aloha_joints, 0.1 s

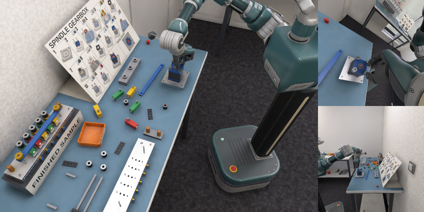R joints 122 22 -122 88 -53 112 7, 477 -119 134, -1 1 -100, -69 -73 0, 19, tips 15 30 124, 23 64 125, 6 64 125, -10 41 66, -22 39 59. Torso joints 601. Base. Camera 713 699 915, -11 -60 -79, -99 17 0
[2.130, 0.376, -2.124, 1.537, -0.933, 1.947, 0.125, 0.20, 0.015, 0.030, 0.124, 0.023, 0.064, 0.125, 0.006, 0.064, 0.125, -0.010, 0.041, 0.066, -0.022, 0.039, 0.059, 0.601, 0.000, 0.000, 0.000]

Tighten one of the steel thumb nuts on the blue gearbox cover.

[2.137, 0.354, -2.135, 1.592, -0.991, 1.908, 0.030, 0.20, 0.015, 0.030, 0.124, 0.023, 0.064, 0.125, 0.005, 0.065, 0.126, -0.010, 0.041, 0.065, -0.021, 0.039, 0.059, 0.602, 0.000, 0.000, 0.000]
